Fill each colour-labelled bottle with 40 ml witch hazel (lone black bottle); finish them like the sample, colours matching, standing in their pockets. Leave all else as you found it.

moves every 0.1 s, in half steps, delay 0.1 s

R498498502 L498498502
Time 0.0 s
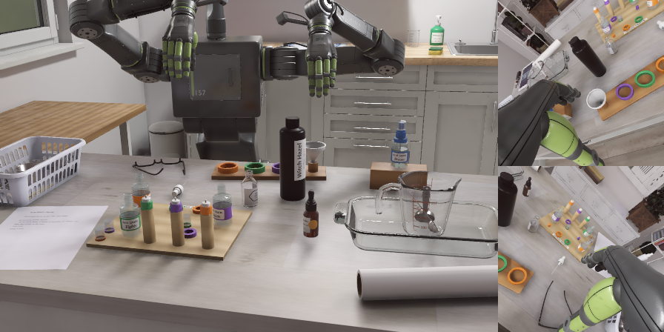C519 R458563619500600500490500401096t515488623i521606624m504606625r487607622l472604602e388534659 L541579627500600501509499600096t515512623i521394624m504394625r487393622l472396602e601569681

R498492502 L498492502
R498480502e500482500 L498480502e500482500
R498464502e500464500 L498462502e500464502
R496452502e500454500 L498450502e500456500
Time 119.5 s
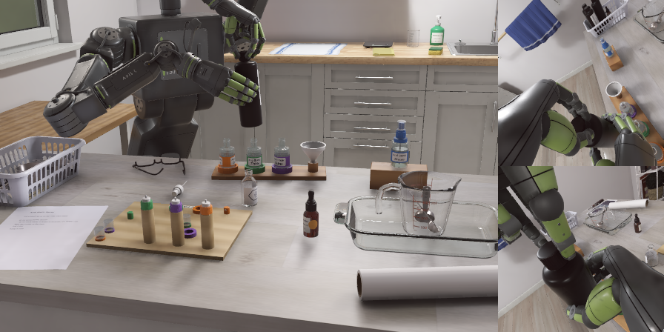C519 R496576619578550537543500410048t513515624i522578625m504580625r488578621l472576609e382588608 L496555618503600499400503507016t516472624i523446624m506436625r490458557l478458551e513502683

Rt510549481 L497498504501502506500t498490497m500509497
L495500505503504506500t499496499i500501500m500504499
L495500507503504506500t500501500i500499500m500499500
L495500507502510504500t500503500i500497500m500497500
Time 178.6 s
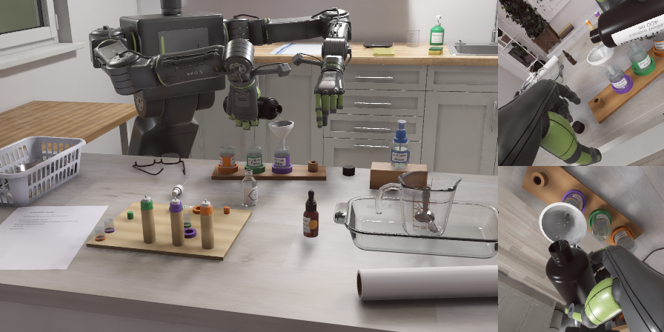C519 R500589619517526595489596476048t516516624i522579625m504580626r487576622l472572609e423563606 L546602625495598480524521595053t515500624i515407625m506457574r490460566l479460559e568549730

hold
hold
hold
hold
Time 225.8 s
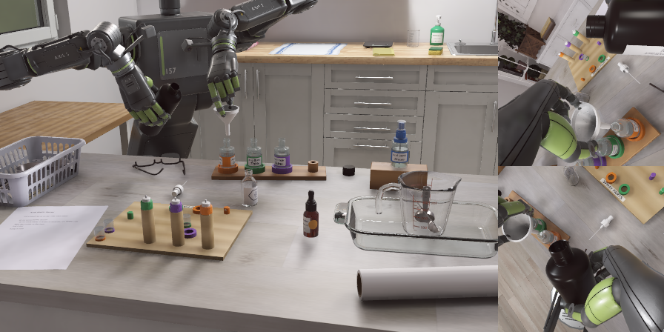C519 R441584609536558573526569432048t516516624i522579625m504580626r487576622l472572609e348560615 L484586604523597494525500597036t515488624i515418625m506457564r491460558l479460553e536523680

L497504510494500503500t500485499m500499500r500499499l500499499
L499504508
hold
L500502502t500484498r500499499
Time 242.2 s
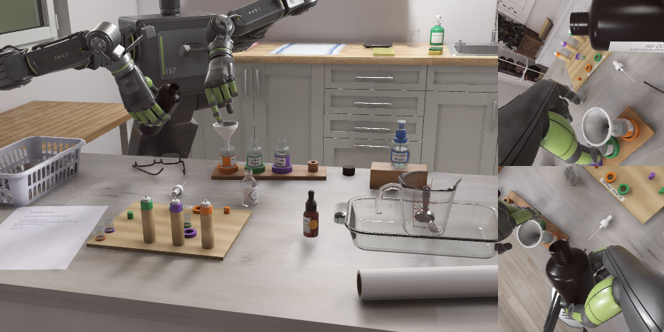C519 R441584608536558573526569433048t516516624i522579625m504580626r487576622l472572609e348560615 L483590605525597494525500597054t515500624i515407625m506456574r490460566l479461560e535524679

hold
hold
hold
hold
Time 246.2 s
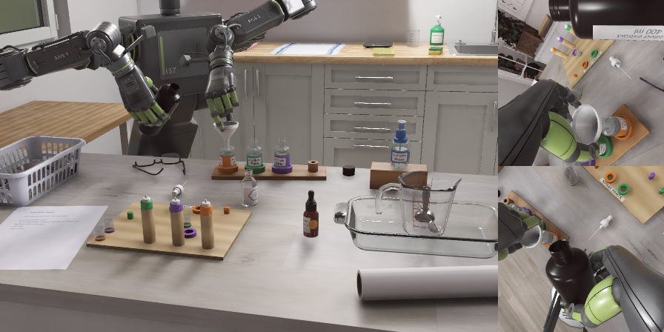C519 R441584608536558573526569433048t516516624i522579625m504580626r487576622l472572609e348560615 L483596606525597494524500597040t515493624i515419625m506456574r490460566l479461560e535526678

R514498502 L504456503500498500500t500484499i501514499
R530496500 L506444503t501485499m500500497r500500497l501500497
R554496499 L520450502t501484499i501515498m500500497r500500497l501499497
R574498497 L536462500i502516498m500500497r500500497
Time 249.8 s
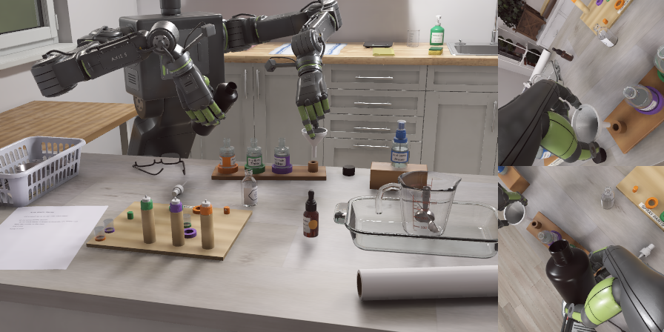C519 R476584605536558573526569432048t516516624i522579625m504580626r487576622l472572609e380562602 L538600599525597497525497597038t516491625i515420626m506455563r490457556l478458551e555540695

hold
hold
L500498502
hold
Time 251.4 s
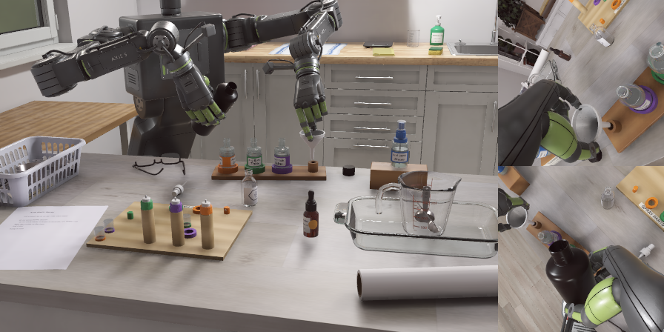C519 R476584605536558573526569432048t516516624i522579625m504580626r487576622l472572609e380562602 L537602601525597497525497597038t516491625i515420626m506455563r490457556l478458551e555539695

L498510502t500485499
L500510502
L498508502
L498496502
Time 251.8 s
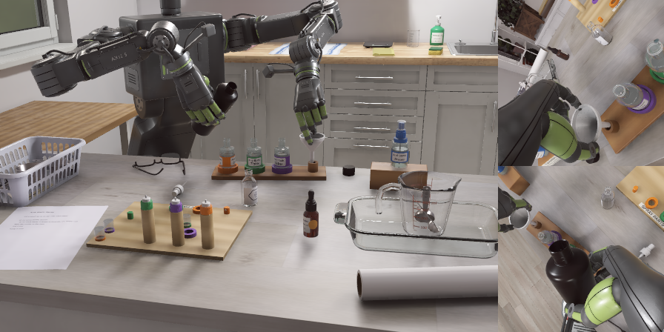C519 R476584605536558573526569432048t516516624i522579625m504580626r487576622l472572609e380562602 L537604600525597497525497597038t515491625i515420625m506455563r490457556l478458551e555540695

hold
L500494502
hold
hold
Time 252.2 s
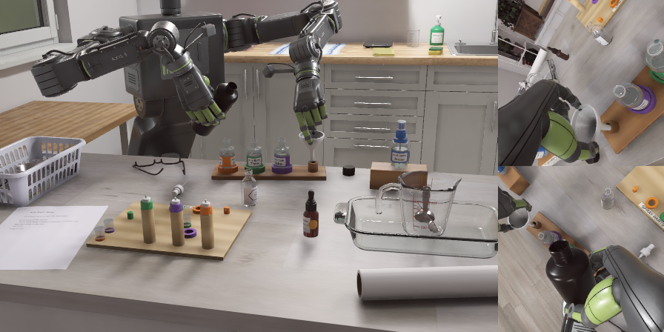C519 R476584605536558573526569432048t516516624i522579625m504580626r487576622l472572609e380562602 L537604600525597497525497597037t515490625i515421625m506455563r490457556l478458551e555540695

hold
L500484502
L500474502
L504476498
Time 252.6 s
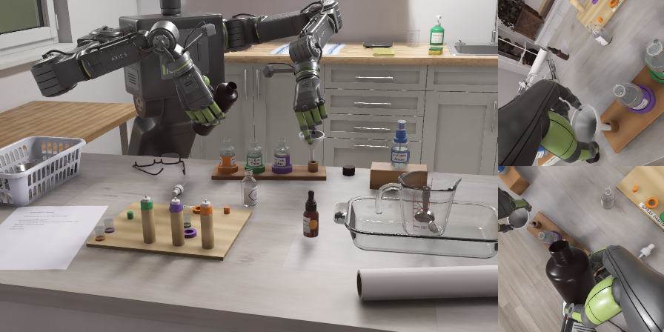C519 R476584605536558573526569432048t516516624i522579625m504580626r487576622l472572609e380562602 L537603601525597497525497597037t515490625i515421625m506455563r490457556l478458551e555540695

L507484493
L505492493
hold
L500498502
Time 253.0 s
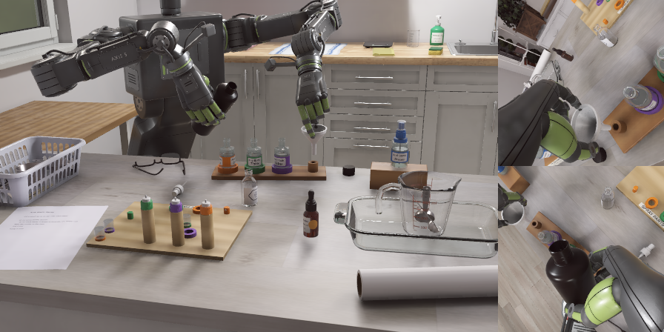C519 R476584605536558573526569432048t516516624i522579625m504580626r487576622l472572609e380562602 L538600599525597497525497597037t515490625i515421625m506455563r490457556l478458551e555539695

hold
hold
L499500504
L497502504496500502500
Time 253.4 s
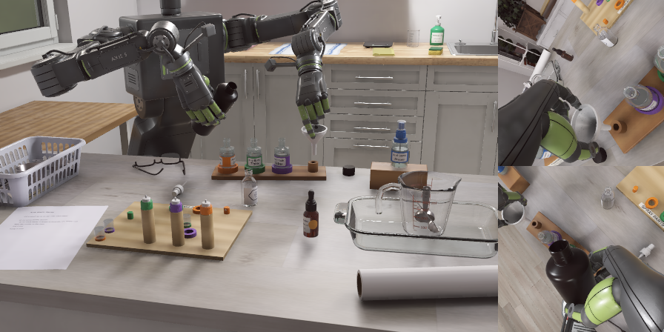C519 R476584605536558573526569432048t516516624i522579625m504580626r487576622l472572609e380562602 L538600599525597497525497597037t515490625i515421625m506455563r490457556l478458551e555539695

L497504506492500503500
L497506508492500501500
L497506508492500501500
L495504509492500503500
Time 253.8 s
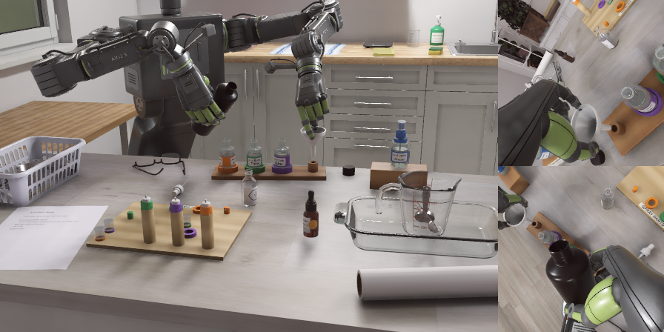C519 R476584605536558573526569432048t516516624i522579625m504580626r487576622l472572609e380562602 L537601599523597494525500597037t515490625i515421625m506455563r490457556l478458551e556540697

L497502506
hold
L498502502
L498504502
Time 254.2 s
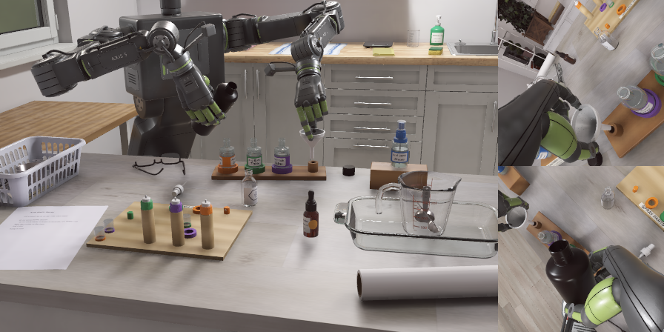C519 R476584605536558573526569432048t516516624i522579625m504580626r487576622l472572609e380562602 L537602600522597490525505597037t515490625i515421625m506455563r490457556l478458551e557541698

L498506502
L500508502
L500508502
L498508502
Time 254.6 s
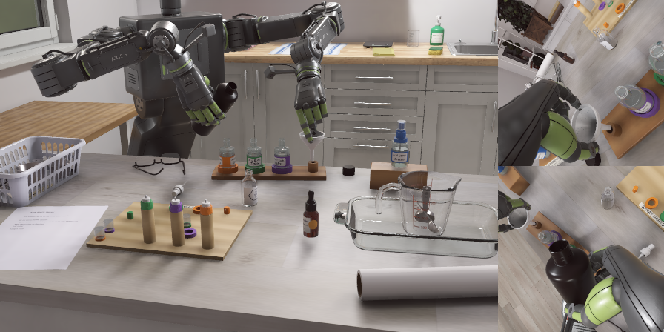C519 R476584605536558573526569432048t516516624i522579625m504580626r487576622l472572609e380562602 L537604600522597490525504597037t515490625i515421625m506455563r490457556l478458551e557542698

L498508502
L498510502
L500510502e498500496
L500510502
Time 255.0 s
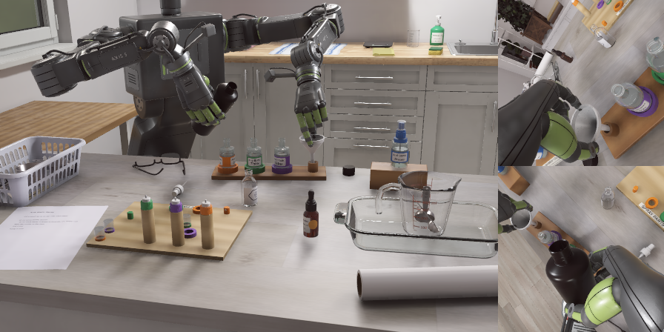C519 R476584605536558573526569432048t516516624i522579625m504580626r487576622l472572609e380562602 L537607600522597490525504597037t515490625i515421625m506455563r490457556l478458551e557544698

L498508502
L498508502
hold
hold
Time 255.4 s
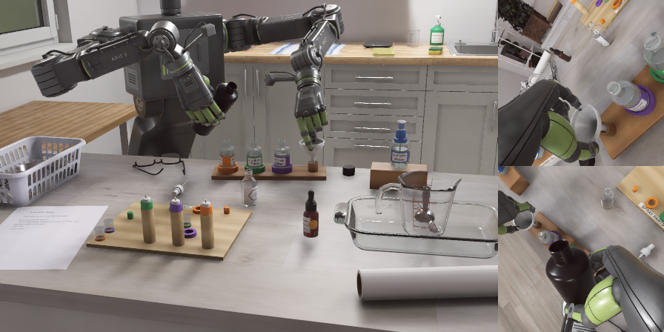C519 R476584605536558573526569432048t516516624i522579625m504580626r487576622l472572609e380562602 L537609600522597490525504597037t515490625i515421625m506455563r490457556l478458551e557544697

L498498502
hold
hold
hold
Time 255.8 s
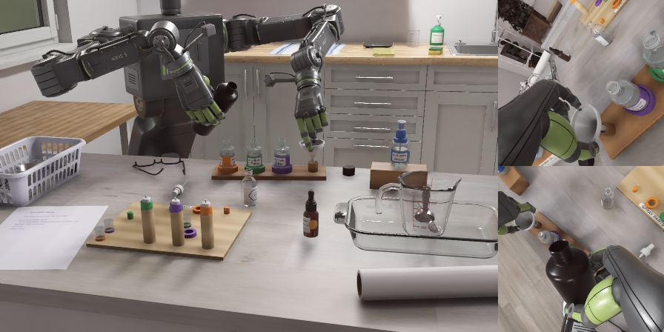C519 R476584605536558573526569432048t516516624i522579625m504580626r487576622l472572609e380562602 L537609600522597490524504597037t515490625i515421625m506455563r490457556l478458551e557544697

Lt501491500i500509499
L500496502500498500500t500498500i500501500
Lt500502500i500498500
Lt500504500i501496500
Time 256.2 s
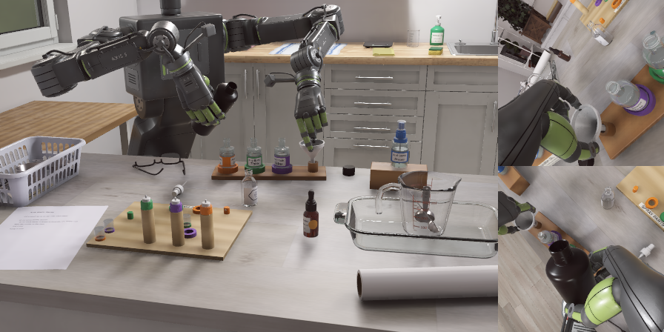C519 R476584605536558573526569432048t516516624i522579625m504580626r487576622l472572609e380562602 L537609600522597490524504597038t516491625i515421625m506455563r490457556l478458551e557544697

L500488502t500508500i501490500m500500502r500501501l500501501
L499476504t500511500i500487500m500501506r500501502l501502503
L499460504t500506500i500490500r500502506l500502505
L500450504t500501500i500496500m500500506r500501504l500501503
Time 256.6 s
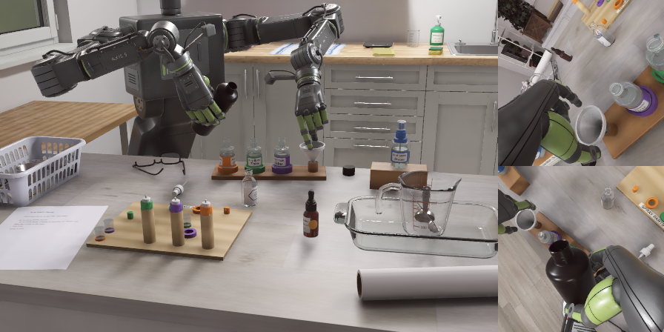C519 R476584605536558573526569432048t516516624i522579625m504580626r487576622l472572609e380562602 L537607600522597490524504597051t515499625i516410626m506456565r490458557l478460552e557543697

L500456502m500500506r500503504l500500502
L500470502r500502503l501500502
L498484502r500501503
Lm500500501r500500502
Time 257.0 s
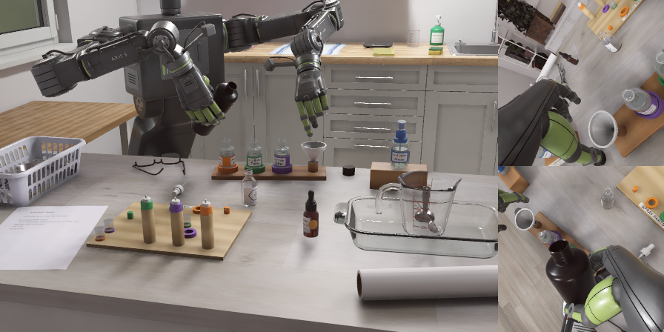C519 R476584605536558573526569432048t516516624i522579625m504580626r487576622l472572609e380562602 L537598600522597490524505597054t515500625i516406626m506456573r490461562l478461556e557540699

Lr500500502l500500502
Lr500500502
Lr500499501l500500502
Lr500499501
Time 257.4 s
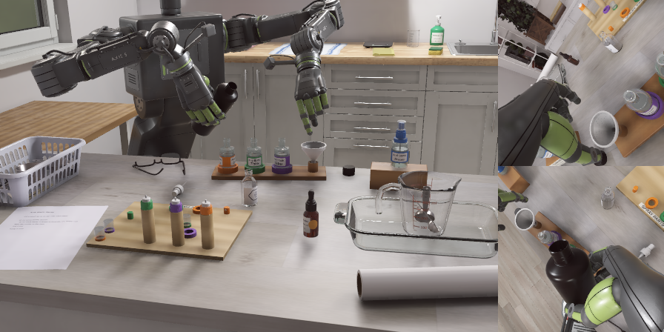C519 R476584605536558573526569432048t516516624i522579625m504580626r487576622l472572609e380562602 L537598600522597490524504597054t515500625i516406626m506456574r490461565l479461558e557539699

hold
Lt500501500i501498500m500500505
Lt500505500i503494500m499497522
Lt500509499i506490499m498475542
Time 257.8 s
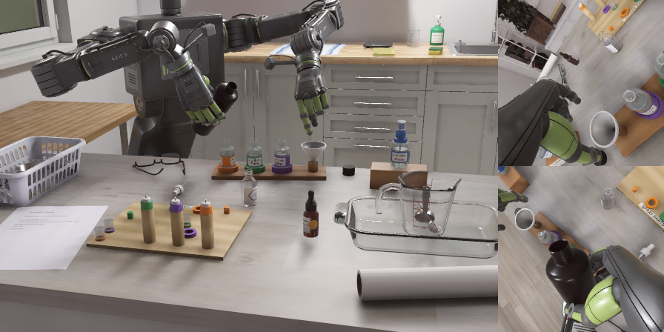C519 R476584605536558573526569432048t516516624i522579625m504580626r487576622l472572609e380562602 L537598600522597490524504597054t515500625i516406626m506456575r490460566l479461559e557539699

Lt500510499i507490499m499451544
Lt500507498m501442528
Lt500504499m502463509
Lm501480501
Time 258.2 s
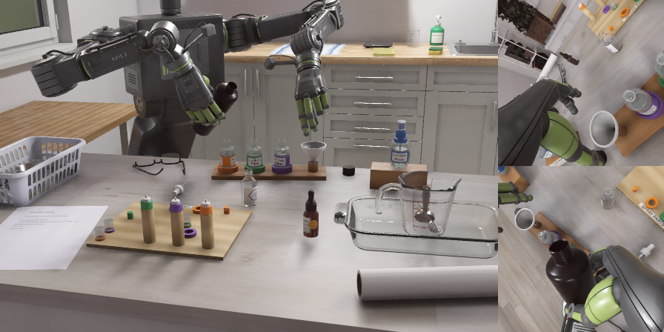C519 R476584605536558573526569432048t516516624i522579625m504580626r487576622l472572609e380562602 L537598600522597490524504597091t515510623i523395624m505413625r490460566l479461559e557539699

hold
Lm500496500
hold
hold
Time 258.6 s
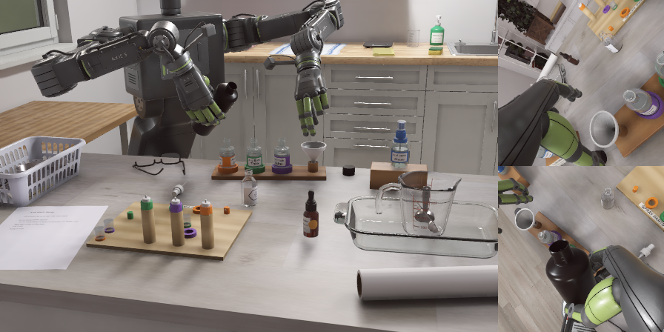C519 R476584605536558573526569432048t516516624i522579625m504580626r487576622l472572609e380562602 L537598600522597490524504597096t515512623i523396625m506394626r490460566l479461559e557539699

hold
hold
hold
hold
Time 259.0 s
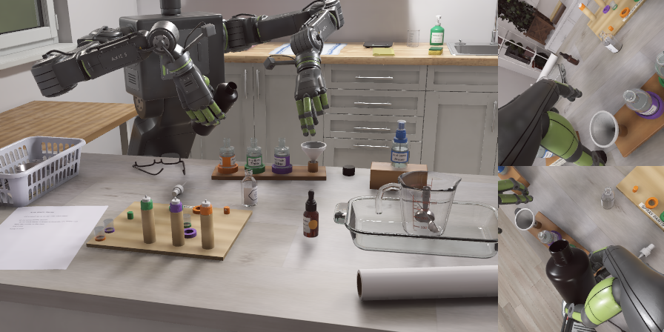C519 R476584605536558573526569432048t516516624i522579625m504580626r487576622l472572609e380562602 L537598600522597490524504597096t515512623i523396625m506394625r490460566l479461559e557539699

hold
R502496504498500498500 L512498503500496502500t500486502i500509501m500510500
R505494507493500495500 L527502503500492504500t500483502i500512501m500512500
R512490515486500488500 L549512502501486510500t500485501m500512500e505508505
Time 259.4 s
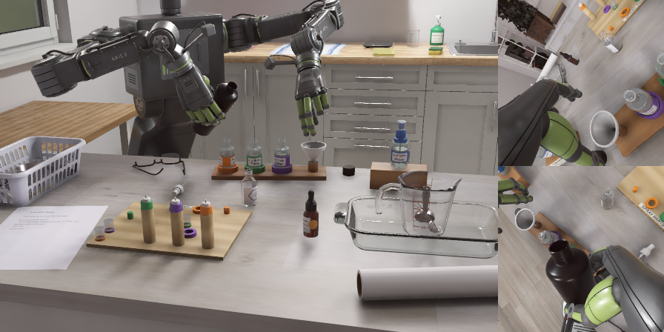C519 R476584605536559572527568432048t516516624i522579625m504580626r487576622l472572609e380562602 L538598600522597490523504597096t515510624i523398626m506396625r490460566l479461559e557540699

R519486520482500482500 L565524502502482514500t500490500m500512500
R523484521477500481500 L573542501504476518500t499491500i500505499m500512500
R525484523475502479500 L571560501505472522500t500488500i500509500m500512500
R527484525473502475500 L557568501504472520500i500509500m500511500
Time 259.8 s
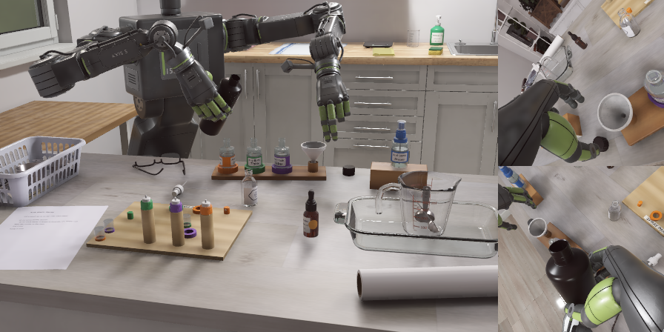C519 R480582608543563564534555423048t516516624i522579625m504580626r487576622l472572609e378562602 L550604600513599495509504600066t515492625i523409626m506412625r490460566l479461559e559544700

R525484525473500475500 L541564503504478516500t500498500i500510500m500505500
R525482525473500475500 L522546501501484510500t500498500i500508500m500504500
R525482525473500477500 L512528503501490506500i500504500
R525484525473500477500 L504512501t500498499i500501499m500503499
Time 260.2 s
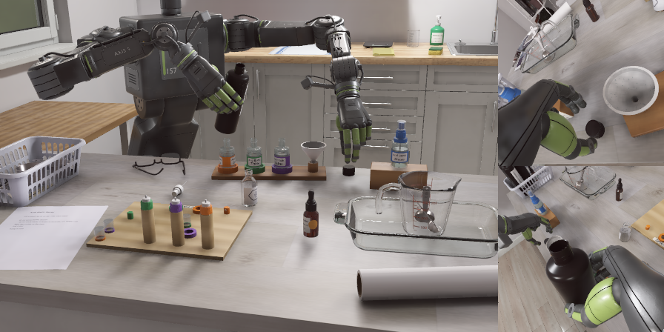C519 R487579613556566550541531414048t516516624i522579626m504580626r487576622l472572609e377564603 L560618601501600499491501600048t515485625i523421626m506422626r490460566l479461559e559552699

R523486525475502475500 Lt500492499i500503499m500505499r500500498l500500499
R521486524477500477500e510514501 Lt500500499i500501500m501500500r499500500l500500501
R519486520480500482500e512510499 Lt500501500
R514490514484500486500e512512501 Lr500500501l500500501
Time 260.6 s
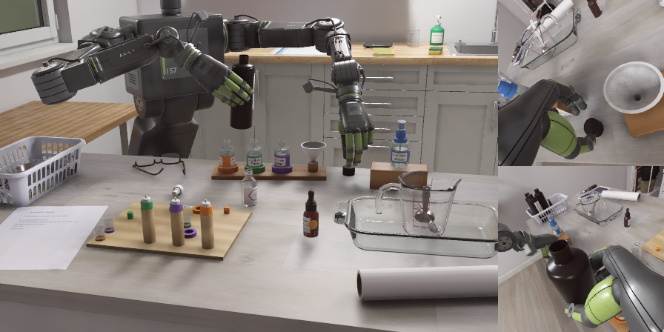C519 R493577617567564537544506410048t516516624i522579626m504580626r487576622l472572609e379567603 L560620601500600500490500599039t515479624i523424625m506426625r490460565l479461559e559554698

R507494509491500491500 L498498502m500499500
R502494504496500497500
R500496502
hold
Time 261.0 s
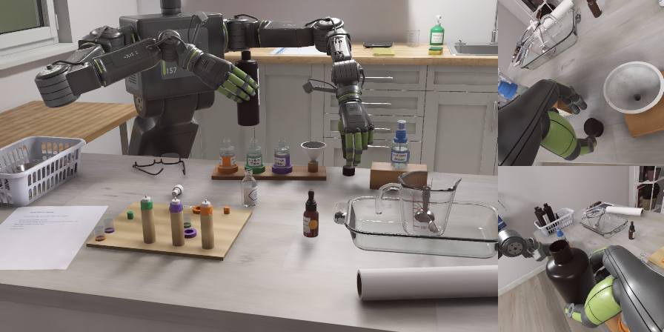C519 R496575619571563532544495410048t516516624i522579626m504580626r487576622l472572609e381568603 L560620601500600500490500599044t515482624i523424626m507423625r490460566l478461560e559553698

hold
hold
hold
R496498500 L496496500
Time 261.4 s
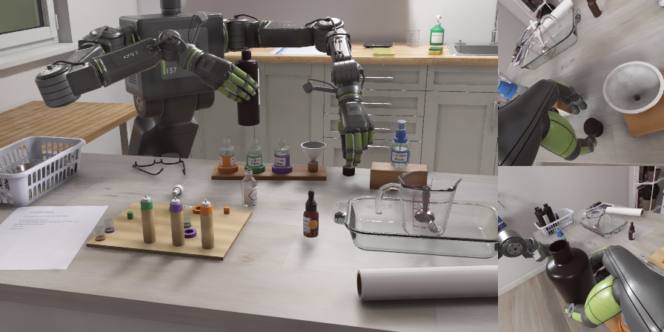C519 R496575619571563532544495410048t516516624i522579626m504580626r487576622l472572609e381568603 L560620601500600500490500599044t515482624i523424626m507423625r490460566l478461560e559553698

hold
hold
hold
L500504504
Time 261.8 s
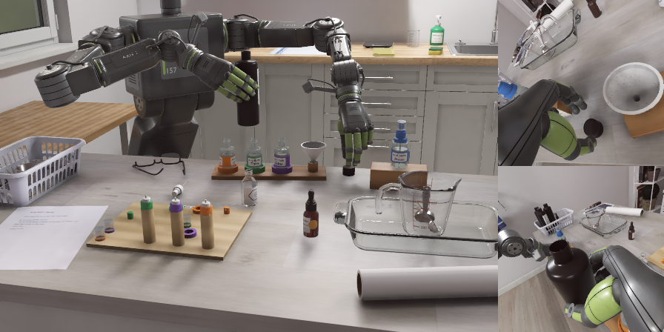C519 R496575619571563532544495410048t516516624i522579626m504580626r487576622l472572609e381569603 L560619601500600500490500599044t515482624i523424626m507423625r490460566l478461560e559553698

L500512504
L500522504
L500530504
L500526504e497510488
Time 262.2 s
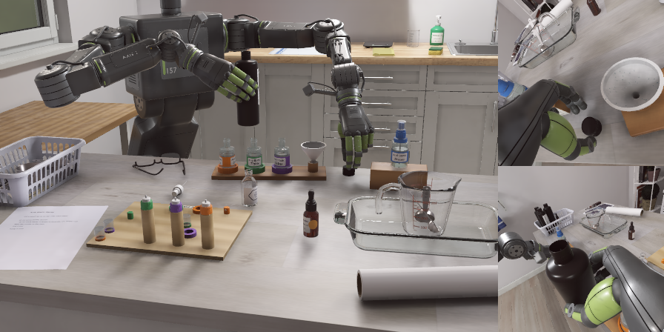C519 R496575619571563532544495410048t516516624i522579626m504580626r487576622l472572609e381569603 L561622601500600500490500599044t515482624i523424626m507423625r490460566l478461560e559555698

L498516502500500500500
L496506502
hold
hold
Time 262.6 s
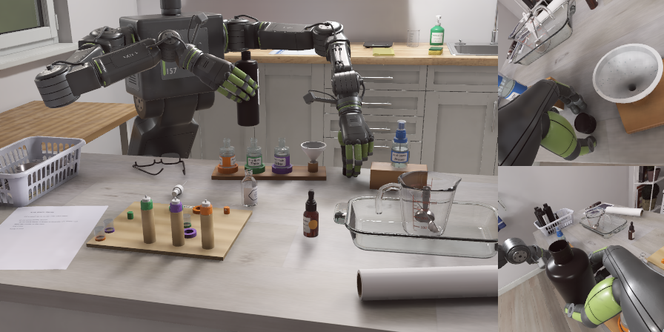C519 R496576618571563532544495410048t516516624i522579626m504580626r487576622l472572609e381569603 L561627601500600500490500599044t515482624i523424626m507423625r490460566l478461560e558556697

Lt500495500i500506500m500505500
hold
L498498500500498500500i500506500m500505500
Lt500496500i500506500m500505500
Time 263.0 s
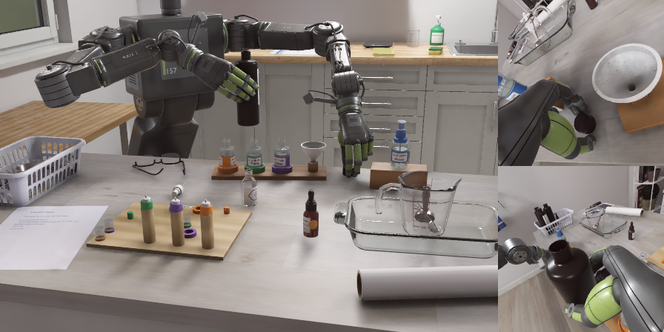C519 R496575619571563532544495410048t516516624i522579626m504580626r487576622l472572609e381569603 L561627601500600500490500599039t515480624i523427626m507426625r490460566l478461560e558556697

L498496502500498500500t500496500i500506500m500505500
Li500507500m500505500
Lt500496500i500507499m500505500
L498496502500498500500t500501500i500501499m500505500
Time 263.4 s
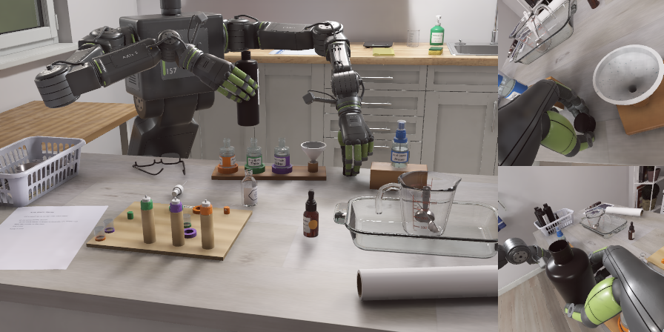C519 R496575619571563532544495410048t516516624i522579626m504580626r487576622l472572609e381569603 L561627601500600500488500599028t515476624i523434626m507432625r490460566l478461560e558556697

L498484502m500505500
L496472502t500495499i500504499m500501499
L489458505t501487497i499507499m500502498r500500498l501500498
R498498502 L479450509t501486497r500500497
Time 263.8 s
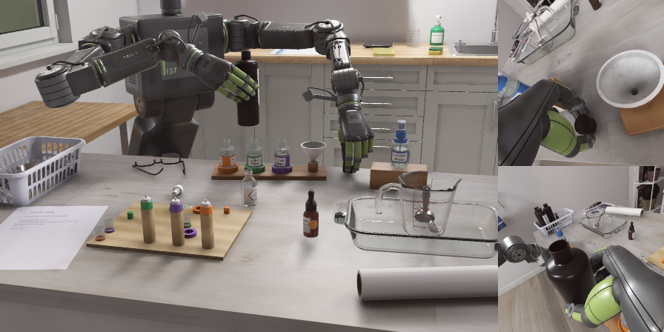C519 R496576619571563532544495410048t516516624i522579626m504580626r487576622l472572609e381569603 L561625601500600500487500599027t515478625i524436625m507436626r490460566l478461560e559555698

L473448509m499504499l501500497
L469450510i499507498r500500497
L457436513500498500500r500500497l501500497e499456508
L444418517i499508498m500505498r500500497
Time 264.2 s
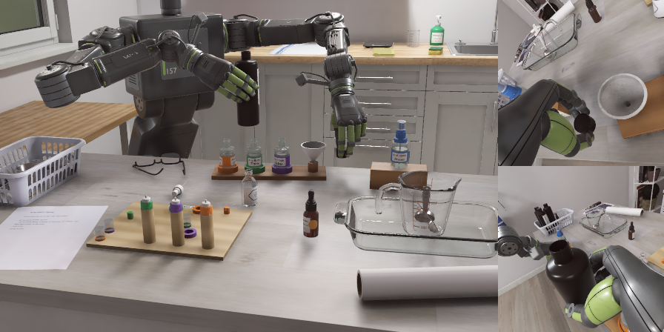C519 R496576619571563532544495410048t516516624i522579626m504580626r487576622l472572609e381569603 L555614603500600500487500599024t515474624i524437626m506435625r490460563l479461557e560549700

L434408520t501488498r500500497l500500498
L434412520502498500500t502486497i499509498m500506498r500500497l500500498
L440420519t502485496i499509497l500500498
L446428517500498500500m500506498r500499498l500499498e488458501
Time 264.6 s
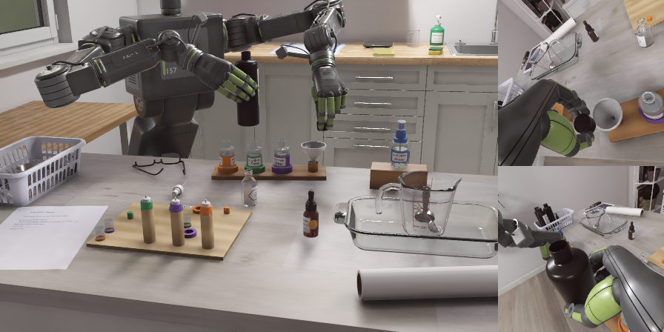C519 R496576619571563532544495410048t516516624i522579626m504580626r487576622l472572609e381569603 L542596606500600500486500599023t514475624i524437626m506436625r491460559l479461554e559538703

L444426517l500499498e484452500
L436416520500498500500
L430410521r499499499l500499499
L430410521500498500500
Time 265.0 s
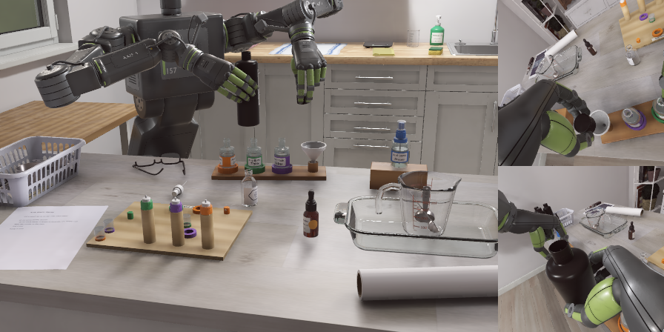C519 R496576618571563532544495410048t516516624i522579626m504580626r487576622l472572609e381569603 L530579610500600500484500599023t515475624i524438626m506436625r491459557l479460552e556527704

L432410520
L434414522502498502500r500498499l500499499e467448494
L438424520
L448434516500498500500
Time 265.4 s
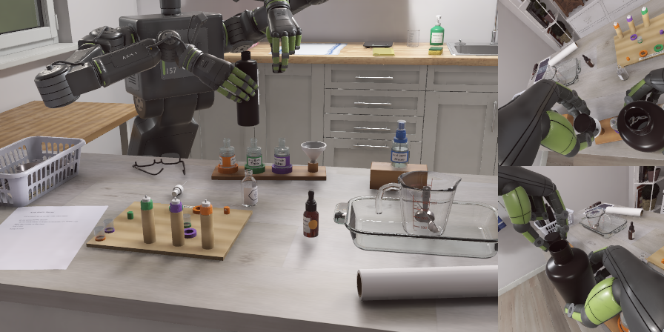C519 R495576619571563532544495410048t516516624i522579626m504580626r487576622l472572609e381569603 L515560614500600500483500599023t515475624i524438626m506436625r490458557l478459551e550517703

L463452513
L473466509500498500500
L473468509
L467466512
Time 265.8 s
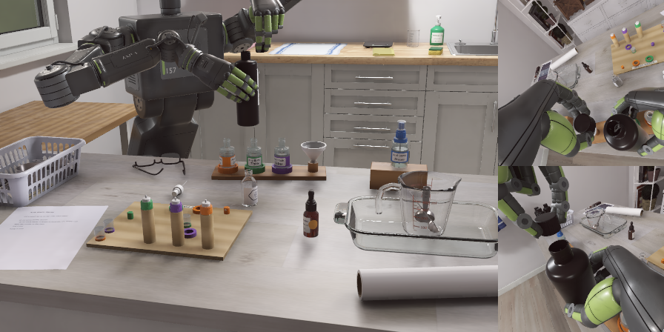C519 R495576619571563532544495410048t516516624i522579626m504580626r487576622l472572609e381569603 L506549616500600500481500598023t515475624i524438626m506436625r490457556l478458551e545510703

L473480511
L483498508
hold
L498500502
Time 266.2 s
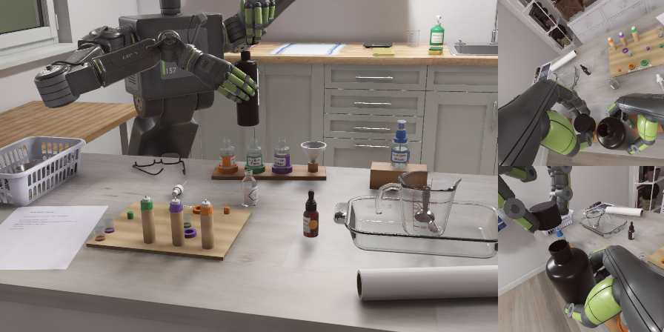C519 R495576619571563532544495410048t516516624i522579626m504580626r487576622l472572609e381569603 L501545618500600500481500598023t515475624i524438626m506436625r490457556l478458551e542508702

Lt503485497i498509497
hold
hold
hold
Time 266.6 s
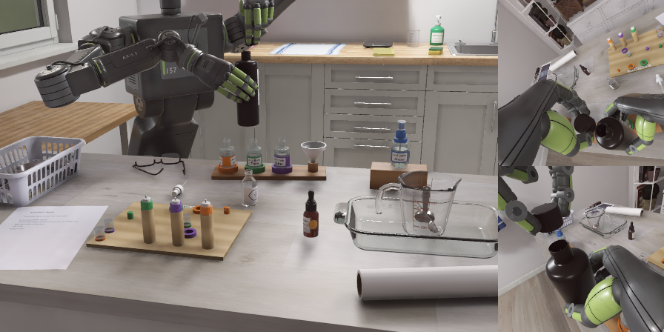C519 R495576618571563532544495410048t516516624i522579626m504580626r487576622l472572609e381569603 L501545618500600500481500598023t515475624i524438625m506436625r490457556l478458551e542508702

hold
L502500504
hold
L500498502
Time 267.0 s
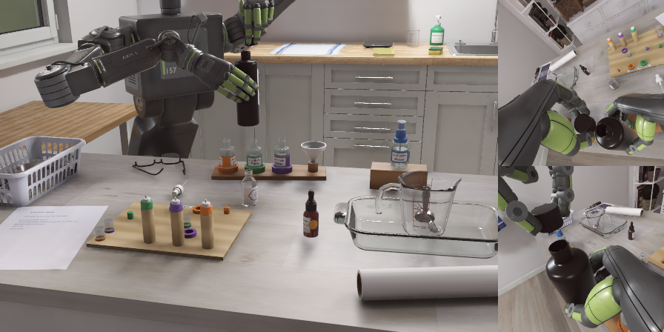C519 R495576618571563532544495410048t516516624i522579626m504580626r487576622l472572609e381569603 L501545618500600500481500598023t515475625i524438625m506436625r490457556l478458551e543508702

hold
hold
L497500504
L495502507499500504500
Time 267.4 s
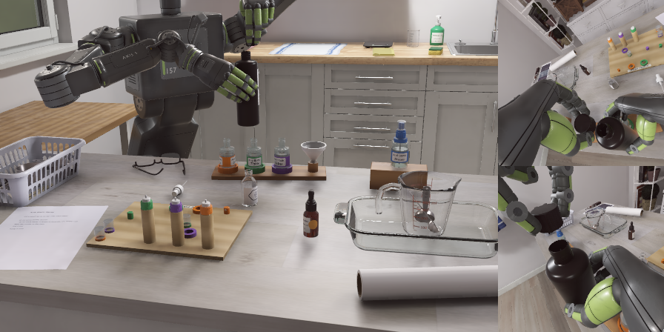C519 R495576618571563532544495410048t516516624i522579626m504580626r487576622l472572609e381569603 L501545618500600500481500598023t515475625i524438625m506436625r490457556l478458551e543508702

L493504507499500506500
L493504509499500506500
L493504509499500506500
L493504507499500506500
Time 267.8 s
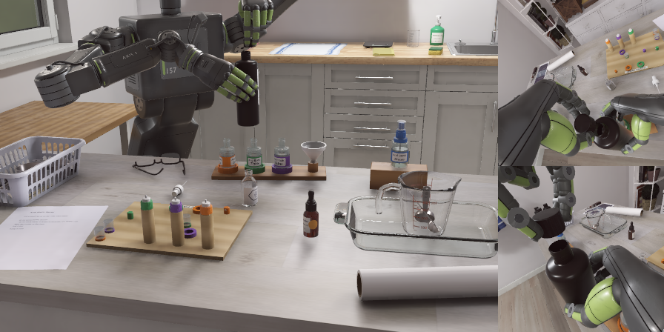C519 R495576618571563532544495410048t516516624i522579626m504580626r487576622l472572609e381569603 L499546618497600500481500598023t515475625i524438625m506436625r490457556l478458551e544509702

L493504507499500506500
L493504507e502500504
L493504507499500504500e500500504
L495502505e502502502
